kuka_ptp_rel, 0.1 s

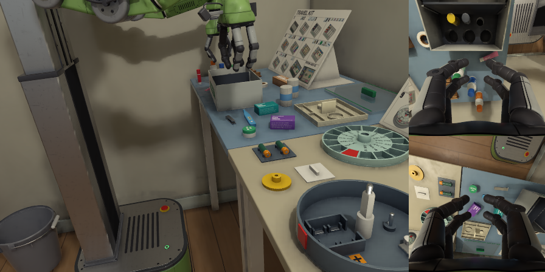R joints 22 -29 89 52 122 146 -4, 433 -339 997, 0 1 -100, -22 97 0, 24, tips 18 -20 147, 18 20 147, -18 20 147, -18 -19 146. L joints -7 -23 81 44 45 -127 46, 481 149 930, 0 -1 -100, -100 9 0, 29, tips 19 23 147, 18 -23 147, -18 -22 147, -18 22 146. Torso joints 781. Base. Camera 247 -1069 1147, 10 91 -41, 98 -16 -11

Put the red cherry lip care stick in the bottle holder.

R: PTP_REL {A1 0.00, A2 -0.06, A3 0.03, A4 0.04, A5 -0.01, A6 0.01, A7 -0.01}
R: GRIP(24.6)
L: PTP_REL {A1 2.18, A2 -2.23, A3 -0.08, A4 2.80, A5 0.41, A6 -0.85, A7 -7.99}
